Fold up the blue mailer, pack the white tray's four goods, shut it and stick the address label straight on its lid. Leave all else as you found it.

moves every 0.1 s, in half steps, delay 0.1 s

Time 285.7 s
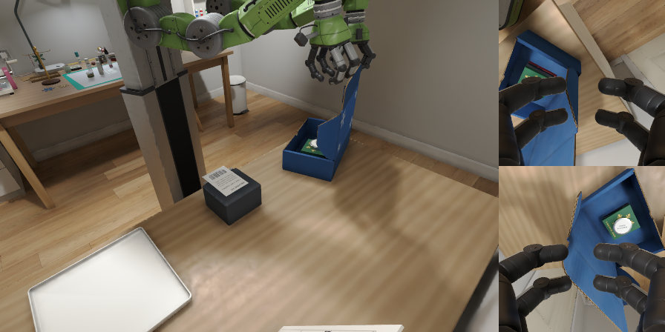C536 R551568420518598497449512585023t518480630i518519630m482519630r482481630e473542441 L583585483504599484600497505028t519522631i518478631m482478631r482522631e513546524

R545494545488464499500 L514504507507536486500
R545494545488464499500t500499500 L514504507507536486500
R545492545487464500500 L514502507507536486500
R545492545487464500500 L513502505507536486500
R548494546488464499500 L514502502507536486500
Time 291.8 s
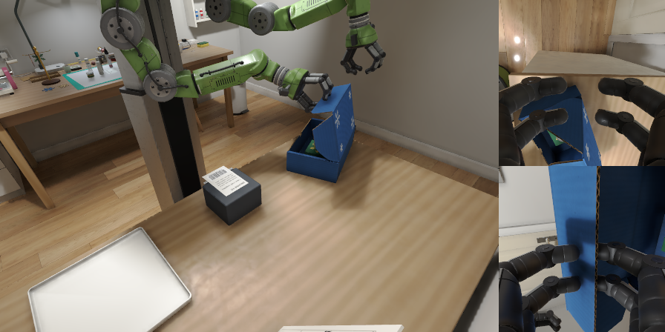C536 R557592445583533456471594516002t519491629i518509633m482510633r482491629e429575457 L595587485524597488568475431028t519522631i518478631m482478631r482522631e513546524

Rt500499500i500501500m500501500r500500501 L507528462497504497500
R497512499t500499500i500501499m500501499r500499500 L503510483
R478484501503500507500t500498500i500501498m500501498r500499500
R456458500505498511500t500497500i500502498m500502498r500498500
R451452485509494520500t500493501i500508499m500508499r500494501
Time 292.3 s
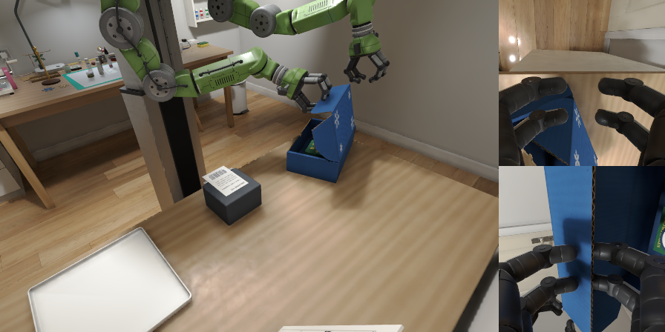C536 R555593446582537457467593517007t519489629i518512633m482512633r482488629e428575457 L596592478525596487566473430028t519522631i518478631m482478631r482522631e513547521

R456460467512492530500t500487502i500511499m500511499r500488501
R465464457514490535500t500491502i500509499
R468468455515490537500t500497501i500504499m500504499r500495501
R470468454515490537500
R470468454515490537500t500501500r500501500
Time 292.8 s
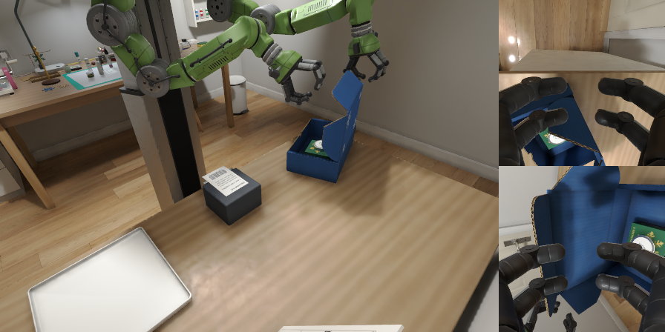C536 R543583437571564469441577524028t519478631i518522631m482522631r482477631e426571456 L596592478525596486566473430028t519522631i518478631m482478631r482522631e513547521

R473470451516488535500
R481476445514490535500 L496498502
R500490428509490533500
R519504412503492531500
R532514402501492530500
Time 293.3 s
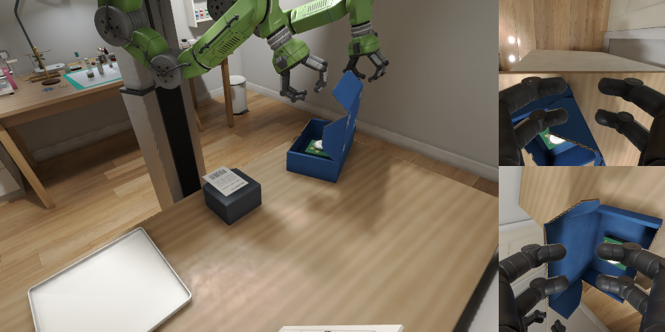C536 R539578422550585484419553524028t519478631i518522631m482522631r482478631e441564452 L596592478525596486566473430028t519522631i518478631m482478631r482522631e513548521

R538518401500492529500
R538520401497492528500
R533526410497492528500
R529544438498494521500
R524556465499496512500
